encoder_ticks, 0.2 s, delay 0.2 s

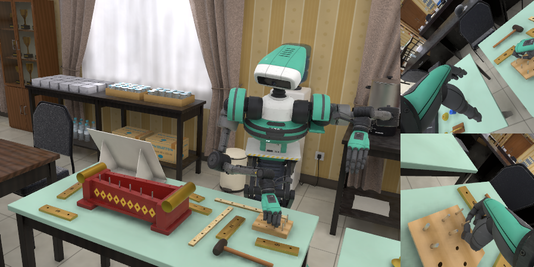R joints 30 12 -46 99 5 -69 31, 504 27 34, 5 4 -100, 95 32 6, 0, tips 17 37 105, 19 53 107, 6 44 69, -9 40 61, -21 40 55. L joints 59 92 -34 128 86 -68 25, 437 301 320, 0 0 -100, -97 24 0, 96, tips 15 12 123, 21 -106 124, 4 -106 125, -13 -107 122, -28 -104 102. Torso joints 230. Base. Camera 1902 -36 867, -94 -18 -30, -20 98 4
2384,2188,1527,3175,2105,1263,2405,0,17,37,105,19,53,107,6,44,69,-9,40,61,-21,40,55,2718,3098,1656,3508,3029,1271,2334,96,15,12,123,21,-106,124,4,-106,125,-13,-107,122,-28,-104,102,230,0,0,2048

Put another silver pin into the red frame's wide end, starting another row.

2394,2186,1534,3199,2114,1230,2400,0,18,40,104,19,51,106,6,44,65,-10,40,59,-21,41,52,2718,3098,1656,3508,3030,1271,2334,96,15,12,123,21,-106,124,4,-106,125,-13,-107,122,-28,-104,102,230,0,0,2048
